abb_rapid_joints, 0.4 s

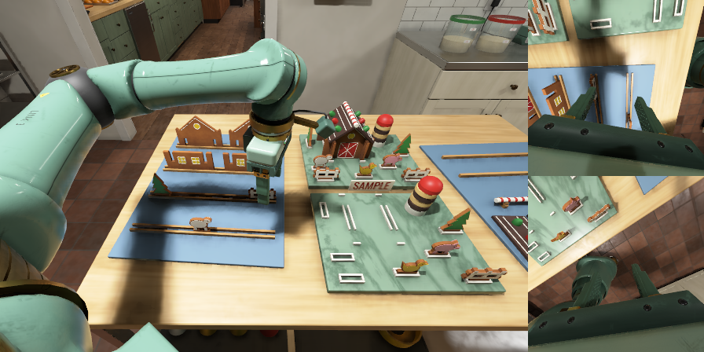R joints 113 51 -89 116 141 -118 90, 446 -214 179, 1 1 -100, 26 -96 -1, 55. L joints 98 52 -80 117 134 -121 32, 450 227 129, 0 0 -100, -96 -27 0, 70. Torso joints 264. Base. Head 34 43. Camera 166 47 464, 60 41 -68, 56 -83 0
T_ROB_R: MoveAbsJ [113.1,50.7,-88.7,115.8,141.4,-117.9,90.1], vmax, fine, tool0;
T_ROB_R: g_MoveTo 54.7;
T_ROB_L: MoveAbsJ [97.9,52.2,-79.8,116.7,133.6,-121.3,31.8], vmax, fine, tool0;
T_ROB_L: g_MoveTo 69.6;
Set_torso [264.1];
Set_base [0.0,0.0,0.0];
Set_head [34.3,43.0];

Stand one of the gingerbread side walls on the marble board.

T_ROB_R: MoveAbsJ [113.1,50.7,-88.7,115.7,141.4,-117.9,90.1], vmax, fine, tool0;
T_ROB_L: MoveAbsJ [96.3,56.8,-76.8,101.0,133.0,-124.9,24.5], vmax, fine, tool0;
Set_base [0.0,0.1,0.0];
